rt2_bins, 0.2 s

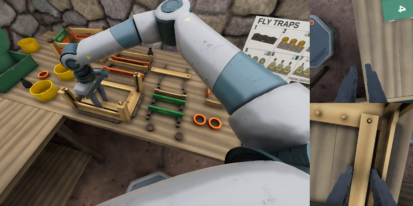R 560 99 28, -4 -5 -100, -82 57 0, 38. L 381 436 218, 0 0 -100, 57 82 0, 18. Base. Head -18 54. Camera 124 -20 560, 55 -19 -81, -32 -95 0

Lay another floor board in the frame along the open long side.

0 128 128 132 128 128 128 160 128 128 128 128 128 128 219 128 128 128 128 128
